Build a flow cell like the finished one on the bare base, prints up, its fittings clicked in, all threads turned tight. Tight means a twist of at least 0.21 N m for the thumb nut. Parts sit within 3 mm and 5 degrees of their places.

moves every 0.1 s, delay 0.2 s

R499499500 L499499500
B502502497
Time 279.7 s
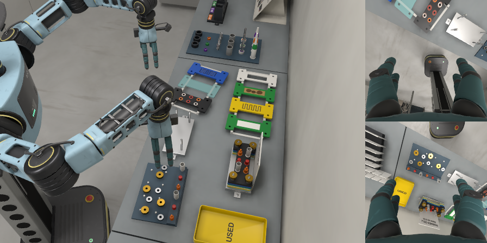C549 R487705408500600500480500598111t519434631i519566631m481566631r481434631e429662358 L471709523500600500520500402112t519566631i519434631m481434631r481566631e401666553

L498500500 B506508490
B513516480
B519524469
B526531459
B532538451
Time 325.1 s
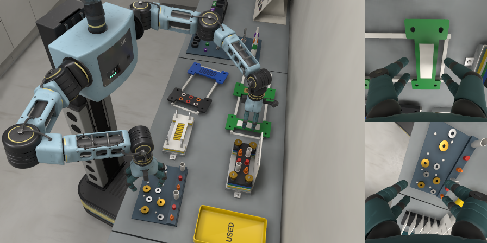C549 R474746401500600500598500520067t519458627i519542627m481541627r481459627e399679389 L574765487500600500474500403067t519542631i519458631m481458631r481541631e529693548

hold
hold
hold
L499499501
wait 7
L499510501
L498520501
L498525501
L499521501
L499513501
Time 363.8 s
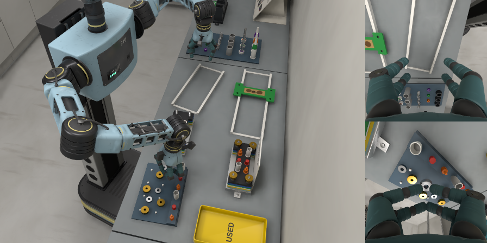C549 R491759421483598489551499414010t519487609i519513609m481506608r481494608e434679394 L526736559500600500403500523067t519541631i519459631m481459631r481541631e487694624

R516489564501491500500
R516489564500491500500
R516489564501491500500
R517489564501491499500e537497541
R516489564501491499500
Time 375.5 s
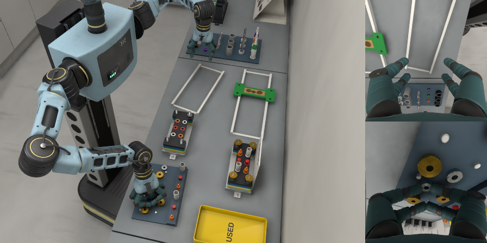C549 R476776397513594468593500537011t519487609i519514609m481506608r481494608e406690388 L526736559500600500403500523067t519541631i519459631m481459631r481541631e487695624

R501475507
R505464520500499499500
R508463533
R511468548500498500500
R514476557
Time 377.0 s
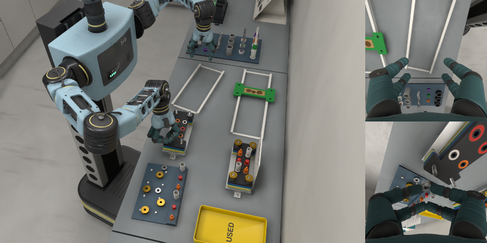C549 R490754451514594468591501541011t519487609i519514609m481506608r481494608e447683401 L526736559500600500403500523067t519541631i519459631m481459631r481541631e487694624

R516487564
R515488562500498500500
R514491557e528498552
R512496549e521500545
R508505535501499499500
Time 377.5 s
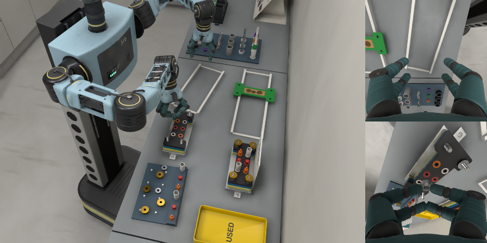C549 R497749478515594468590501543011t519487609i519514609m481506608r481494608e465683422 L526737559500600500403500523067t519541631i519459631m481459631r481541631e487694624

R505514521 L498499499
R502519509501499499500
R500519502
R499513500
hold
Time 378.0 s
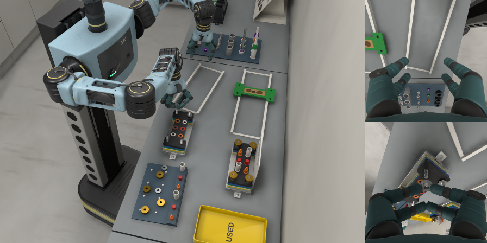C549 R500753491515594469590500544011t519487609i519514609m481506608r481494608e471685436 L526736559500600500403500523067t519541631i519459631m481459631r481541631e487694624

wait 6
R499499499
hold
hold
hold
hold
hold
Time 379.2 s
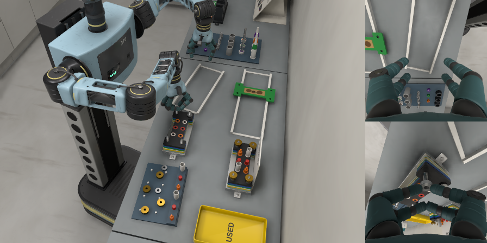C549 R501755491516594469590500544011t519487609i519514609m481506608r481494608e471687436 L526737559500600500403500523067t519541631i519459631m481459631r481541631e487694624

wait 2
R497500500
hold
R497501501
R498501500
R498504500
R498506500
R498512500
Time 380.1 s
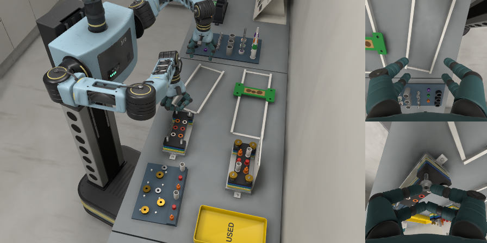C549 R500756491516594469590500544011t519487609i519514609m481506608r481494608e471687436 L526737559500600500403500523067t519541631i519459631m481459631r481541631e487694624

R499516499
R499516499
R499512499
R498507500
hold
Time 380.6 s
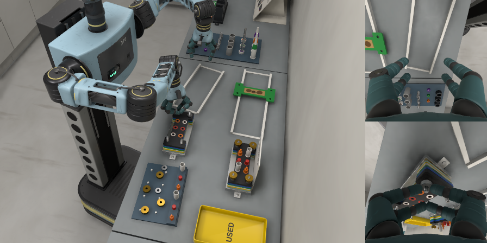C549 R500761491515594469590500544011t519487609i519514609m481506608r481494608e471689436 L526737559500600500403500523067t519541631i519459631m481459631r481541631e487694624

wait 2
R499500499t500503498i500495497
Rt500501499i500498499m500499499r500501499
Rt500499500i500501500m500501500r500499500
R499498500t500497500i500504500m500503500r500497500
R498488499500498500500t500494500i500506500m500505500r500495500
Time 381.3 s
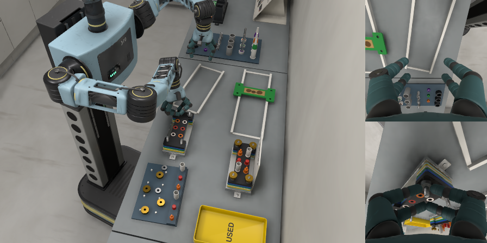C549 R500763491516594469590500544011t519487609i519514609m481507609r481494609e471691437 L526737559500600500403500523067t519541631i519459631m481459631r481541631e487694624

R498478498501496500500t500496500i500504500m500510500r500489500
R497475492502493501500m500509500
R496479483503491502500m500507500
R494488467504488503500e483488461
R492495452505485503500
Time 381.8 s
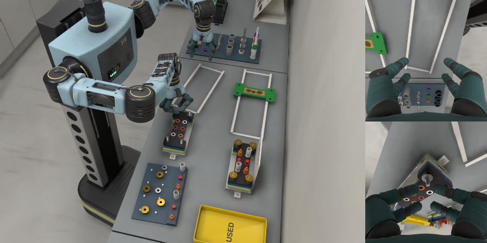C549 R500756490517594471587500549021t519482609i519519609m481516609r481484609e471688434 L526737559500600500403500523067t519541631i519459631m481459631r481541631e487694624

R489500441505482504500
R487503435505481504500
R487503433505480505500
R488503432505480506500
R488503433504480506500
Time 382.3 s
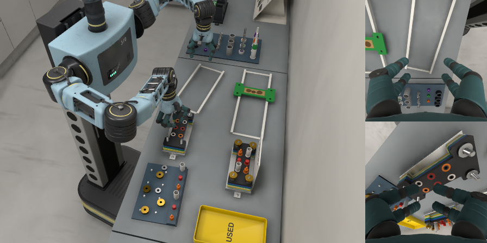C549 R496755468517597482573499568021t519482609i519519609m481519609r481482609e459684413 L526737559500600500403500523067t519541631i519459631m481459631r481541631e487694624

R488503433503480506500e441499464
R488503433503480506500e444498472
R488503432503480507500
R488503432503480507500
R489503433502480507500
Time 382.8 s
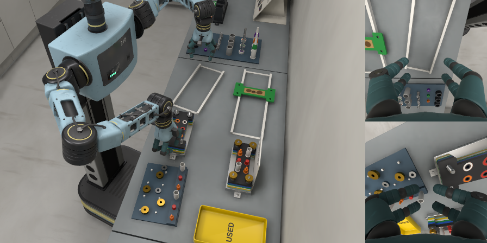C549 R492757441513599493550499587021t519482609i519519609m481519609r481482609e433684394 L526736559500600500403500523067t519541631i519459631m481459631r481541631e487694624

R489503438502481506500
R491503445501483506500
R493507458500486505500
R495511472500489504500
R497515486500492503500
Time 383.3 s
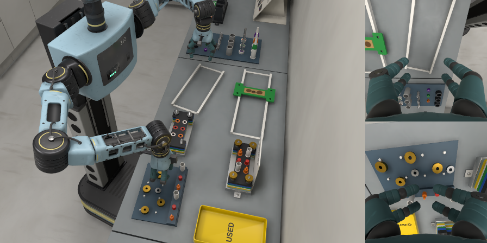C549 R488758414504600500525499597021t519482609i519519609m481519609r481482609e416686388 L526736559500600500403500523067t519541631i519459631m481459631r481541631e487694624

R498516494500494502500
R499512499
hold
hold
hold
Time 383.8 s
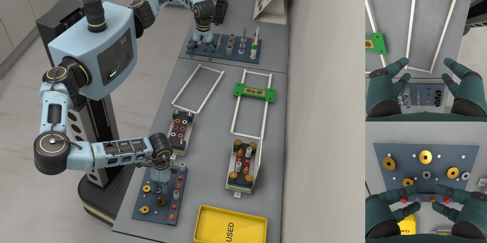C549 R487764409500600500515500599021t519482609i519519609m481519609r481482609e415688388 L526736559500600500403500523067t519541631i519459631m481459631r481541631e487694624

hold
R499499500
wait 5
R499510501
R498521501e508504501
R498532501
R499534500
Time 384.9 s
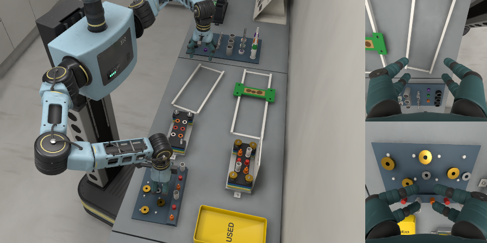C549 R487765409501600500515500599021t519482609i519519609m481519609r481482609e416688388 L526736559500600500403500523067t519541631i519459631m481459631r481541631e487694624

R499529501
R499522500
R498512500
R499505500
hold
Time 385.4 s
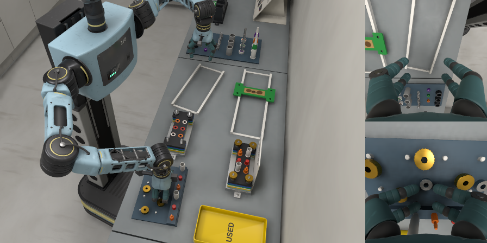C549 R487778409500600500515500599021t519482609i519519609m481519609r481482609e419692389 L526736559500600500403500523067t519541631i519459631m481459631r481541631e487694624

Rt500505500i500495500m500495500r500505500
hold
Rt500505500i500495500m500495500r500505500
Rt500499500i500500499m500495500r500505500
Rt500499500i500501500m500495500r500505500
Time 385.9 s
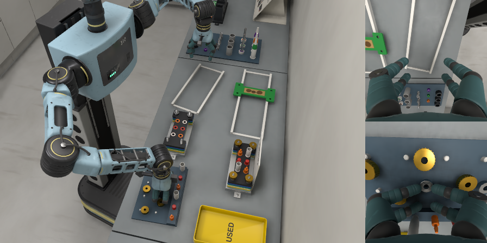C549 R487778409501600500515500599013t519486609i519516609m481515609r481486609e419692389 L526736559500600500403500523067t519541631i519459631m481459631r481541631e487694624

Rm500495500r500505500
Rm500495500r500505500
Rm500495500r500505500
Rm500499500r500501500
Rt500502499i500497498m500499498r500501498
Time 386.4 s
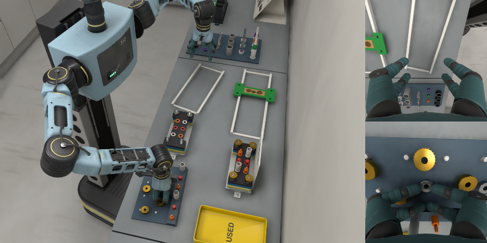C549 R487778409501600500515500599014t519485609i519516609m481508609r481493609e419692389 L526736559500600500403500523067t519541631i519459631m481459631r481541631e487694624

Rt500504498i500495497m500497497r500503497
Ri500495498
hold
Ri500496498m500497498r500503498
Rt500503499i500495498m500496498r500504498
Rm500496497r500504497
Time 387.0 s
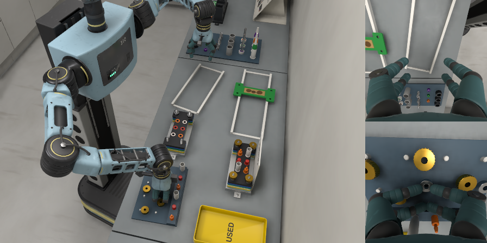C549 R487778409501600500515500599010t519487608i519514608m481507608r481494608e419692389 L526736559500600500403500523067t519541631i519459631m481459631r481541631e487694624

hold
R499494502500498500500
R500482504500494500500
R504469512500489500500
R510460524500484500500
R515461537499481500500e521485505
R520466548500480500500e533486509
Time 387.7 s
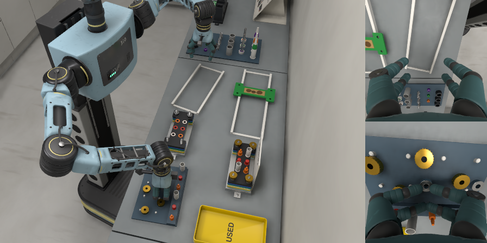C549 R487774410501600500510500600010t519487609i519513609m481506608r481494608e419691389 L526736559500600500403500523067t519541631i519459631m481459631r481541631e487694624

R523474555500480500500e540487513
R524479559500480501500
R525480559500480500500
R524480559500481500500i500494497m500496498r500504498
R523482557501482500500
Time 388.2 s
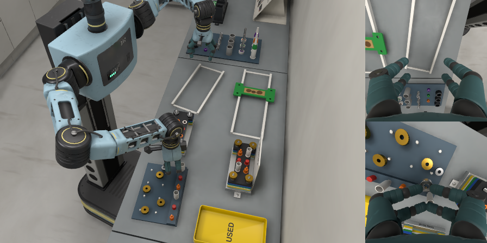C549 R495760430500600500481501598010t519487609i519513609m481506608r481494608e431685393 L526737559500600500403500523067t519541631i519459631m481459631r481541631e487695624

R521484553501483500500
R517490544501485500500e533497525
R512498531501488499500e523497519
R507506519501491499500e514501512
R502513508500493499500
